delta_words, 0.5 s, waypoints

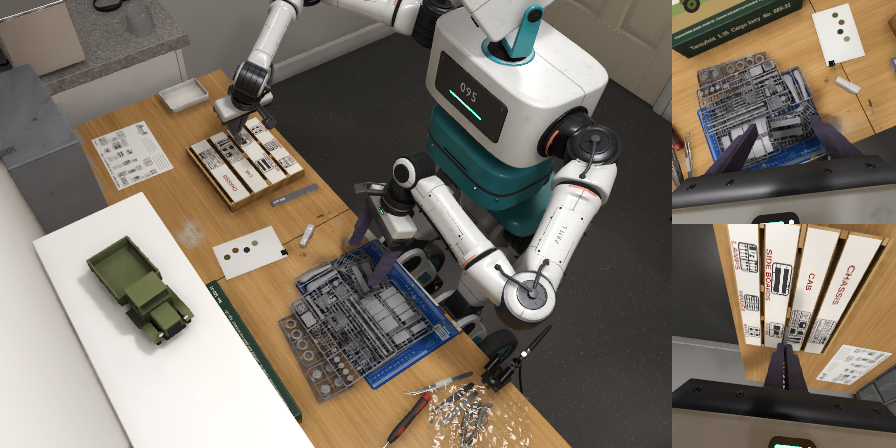R -230 1028 1102, -27 88 38, -82 1 -58, 3. L 86 1031 704, -29 95 -13, -34 2 94, 99. Base. Camera 1127, 2 79 61, 100 -2 0

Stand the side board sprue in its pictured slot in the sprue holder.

R left 2 down 11 away 3 tipleft 1 close 3 L right 1 down 19 near 2 tipaway 1 ccw 3
